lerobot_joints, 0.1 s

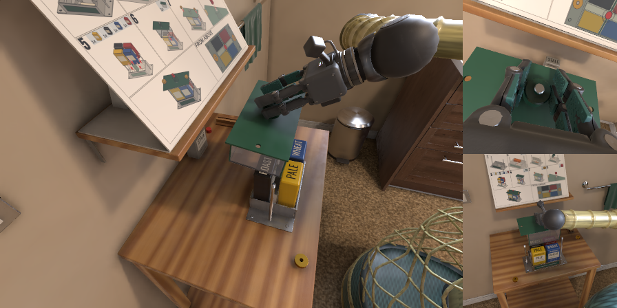R joints 84 16 106 121 32 102 79, 693 161 306, 84 14 -53, 17 -99 1, 39. Torso joints 637. Camera 541 567 581, 38 -59 -71, -87 -49 -7
{"j1.pos": 83.6, "j2.pos": 15.6, "j3.pos": 106.2, "j4.pos": 120.5, "j5.pos": 32.0, "j6.pos": 102.1, "j7.pos": 78.7, "grip.pos": 35, "t1.pos": 636.7}

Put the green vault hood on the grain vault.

{"j1.pos": 85.3, "j2.pos": 15.7, "j3.pos": 105.9, "j4.pos": 121.7, "j5.pos": 40.2, "j6.pos": 103.9, "j7.pos": 81.8, "grip.pos": 28, "t1.pos": 637.5}
